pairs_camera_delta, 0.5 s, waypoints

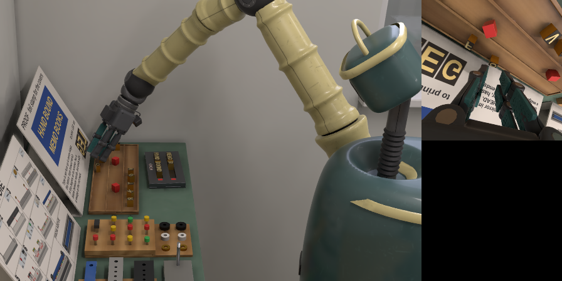R -323 30 2018, -53 84 14, 44 41 -80, 24. Base. Camera 997, 5 -90 -43

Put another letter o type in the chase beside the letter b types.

position x=-15 y=+5 z=+1 rotation rx=-0.8 ry=+5.0 rz=+4.6 | base forward=+0 left=+0 turn_left=+0.0
